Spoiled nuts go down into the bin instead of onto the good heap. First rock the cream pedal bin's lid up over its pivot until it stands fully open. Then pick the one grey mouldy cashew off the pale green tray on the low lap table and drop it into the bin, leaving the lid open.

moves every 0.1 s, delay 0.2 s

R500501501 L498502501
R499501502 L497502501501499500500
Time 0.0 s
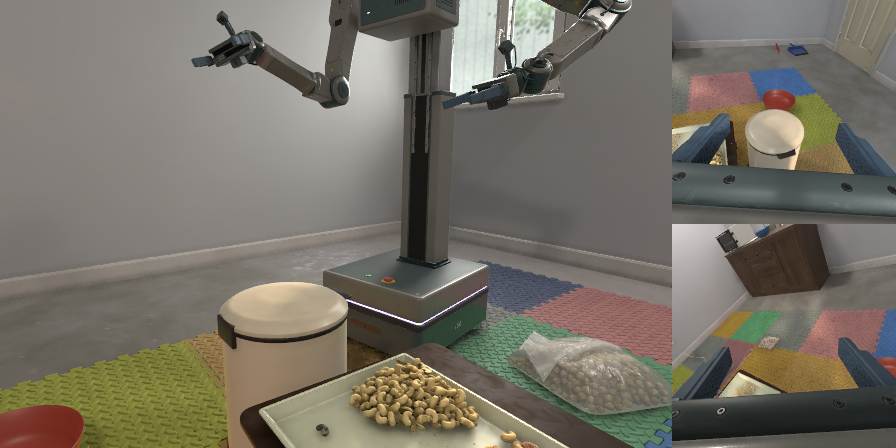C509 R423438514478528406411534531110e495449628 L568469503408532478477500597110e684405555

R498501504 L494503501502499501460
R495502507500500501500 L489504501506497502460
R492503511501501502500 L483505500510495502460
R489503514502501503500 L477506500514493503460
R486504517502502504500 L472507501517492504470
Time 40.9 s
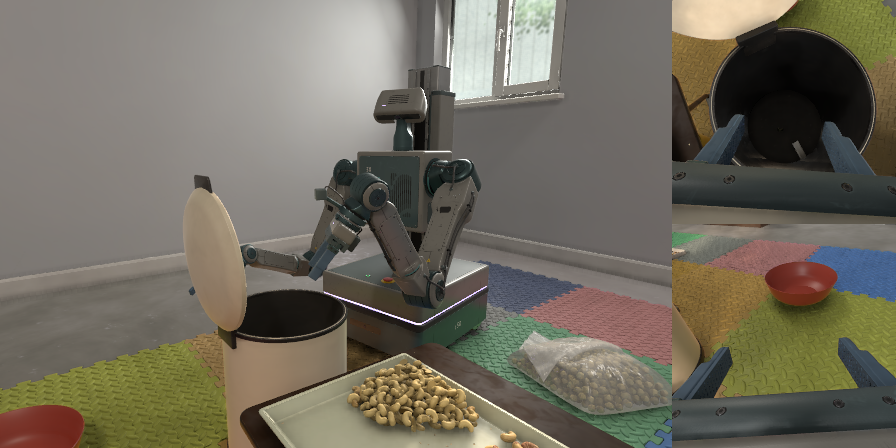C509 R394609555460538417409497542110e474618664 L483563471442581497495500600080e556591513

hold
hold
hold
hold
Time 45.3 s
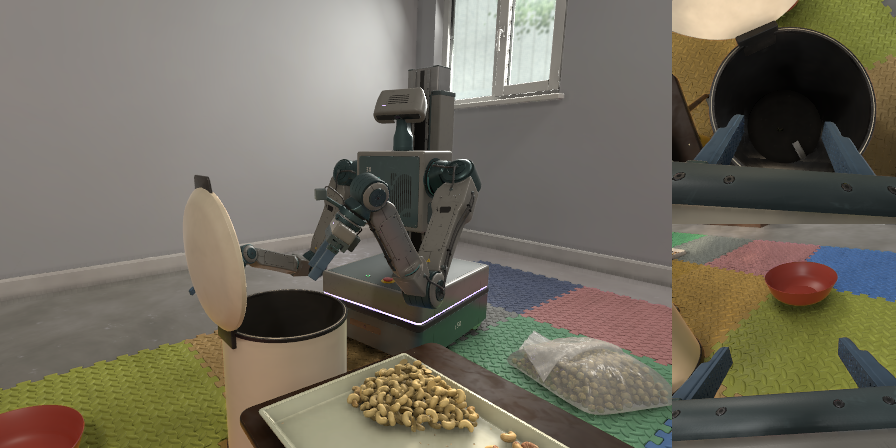C509 R394609555460538417409497542110e474618664 L483563471442581497495500600080e556591513

hold
hold
hold
hold
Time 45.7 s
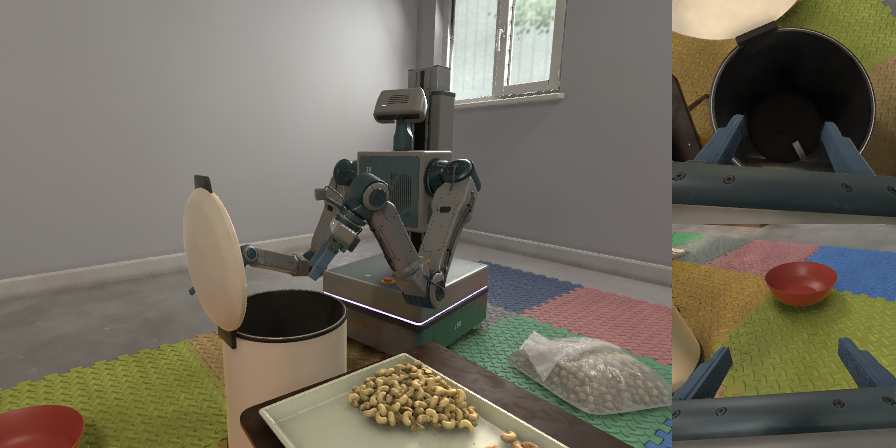C509 R394609555460538417409497542110e474618664 L483563471442581497495500600080e556591513

hold
hold
hold
hold
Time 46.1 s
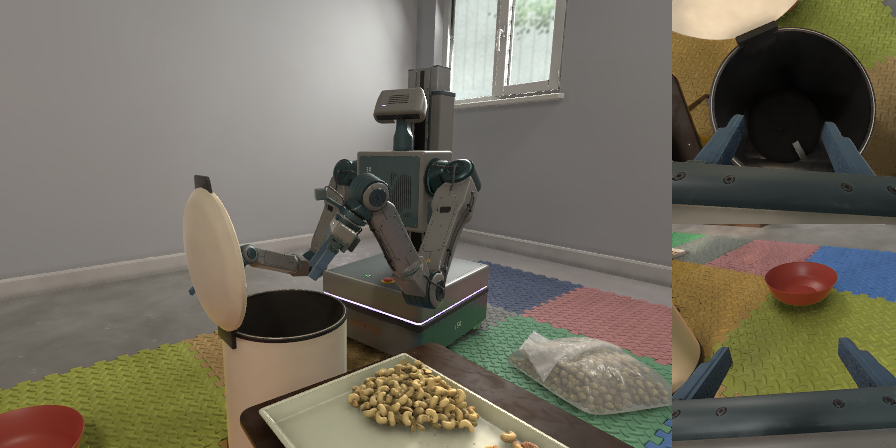C509 R394609555460538417409497542110e474618664 L483563471442581497495500600080e556591513

hold
hold
hold
hold
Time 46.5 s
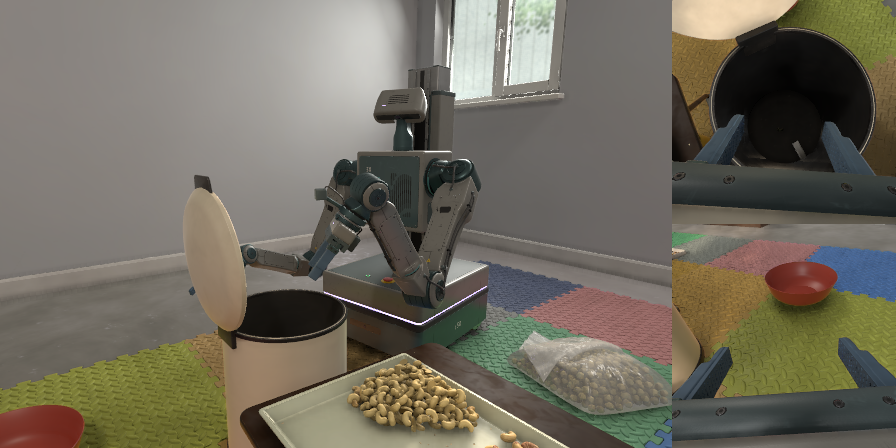C509 R394609555460538417409497542110e474618664 L483563471442581497495500600080e556591513

hold
hold
hold
hold
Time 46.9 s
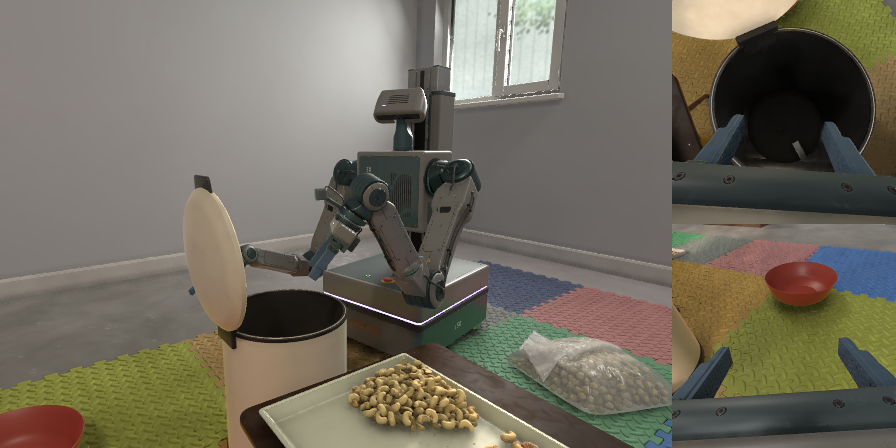C509 R394609555460538417409497542110e474618664 L483563471442581497495500600080e556591513

done
